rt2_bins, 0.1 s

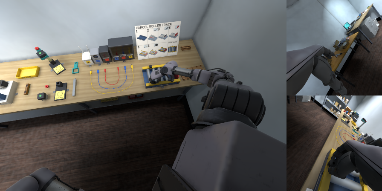R 337 -503 80, -1 0 -100, 85 53 -1, 22, tips 16 28 124, 22 66 125, 5 65 125, -12 43 56, -28 40 51. L 436 496 297, -26 37 -89, 11 -91 -41, 96, tips 15 12 123, 26 -105 124, 5 -106 125, -16 -106 122, -40 -102 103. Base. Head -60 68. Camera 189 -49 924, 19 -32 -93, -87 -50 0

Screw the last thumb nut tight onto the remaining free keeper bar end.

0 128 128 128 128 127 99 236 128 128 128 128 128 128 128 128 128 128 128 128 128 128 128 128 128 128 128 128 128 0 128 128 128 128 128 128 128 128 128 128 128 128 128 128 128 128 128 128 128 128
